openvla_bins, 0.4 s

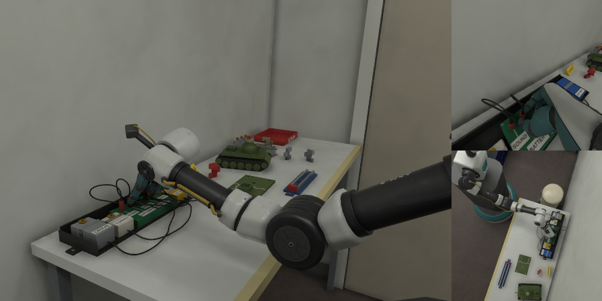R -230 116 872, -57 81 18, -9 -27 96, 4, tips 15 33 124, 16 58 125, 6 45 68, -10 41 60, -22 40 54. Base. Camera 406, 3 -96 -27

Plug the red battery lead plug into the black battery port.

128 128 128 128 128 128 30 128 126 128 128 130 128 128 127 131 128 128 130 128 128 130 128 128 128
